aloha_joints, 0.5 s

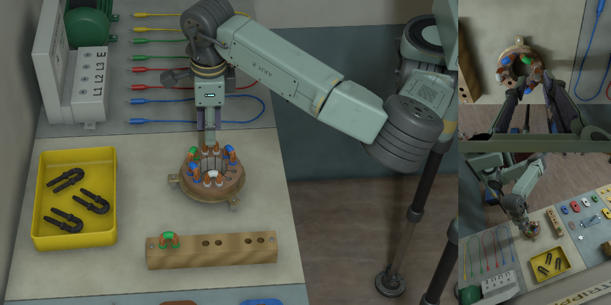R joints -76 111 73 103 66 100 -40, 651 154 120, 0 0 -100, 14 -99 0, 32. Torso joints 552. Base. Camera 559 1057 977, 4 -70 -71, -100 -7 1
[-1.332, 1.931, 1.279, 1.806, 1.145, 1.752, -0.705, 0.27, 0.552, 0.000, 0.000, 0.000]

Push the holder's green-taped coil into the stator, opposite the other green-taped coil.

[-1.335, 1.927, 1.315, 1.473, 1.226, 1.848, -0.371, 0.27, 0.552, 0.000, 0.000, 0.000]
